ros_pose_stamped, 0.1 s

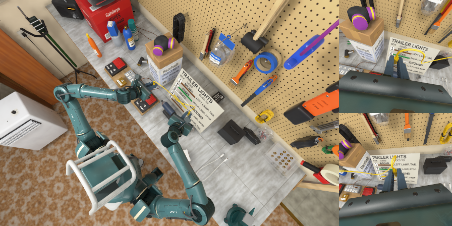R 511 -85 457, 83 12 -54, 13 -99 -3, 10. L 522 174 444, 84 -6 -54, -9 -100 -3, 11. Base. Camera 246 -189 1274, 24 21 -95, 66 -75 0
right_pose: {position: {x: 0.5114, y: -0.0849, z: 0.4566}, orientation: {x: -0.876, y: -0.049, z: -0.478, w: 0.042}}
right_gripper: {position: 0.0103}
left_pose: {position: {x: 0.5215, y: 0.1741, z: 0.4442}, orientation: {x: 0.877, y: -0.046, z: 0.478, w: 0.011}}
left_gripper: {position: 0.0106}
base: {forward: 0.0000, left: 0.0000, turn_left: 0.000}

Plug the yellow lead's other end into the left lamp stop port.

right_pose: {position: {x: 0.5108, y: -0.0843, z: 0.4569}, orientation: {x: -0.876, y: -0.049, z: -0.478, w: 0.042}}
right_gripper: {position: 0.0000}
left_pose: {position: {x: 0.5210, y: 0.1745, z: 0.4444}, orientation: {x: 0.877, y: -0.046, z: 0.479, w: 0.011}}
left_gripper: {position: 0.0000}
base: {forward: 0.0009, left: 0.0347, turn_left: 0.017}
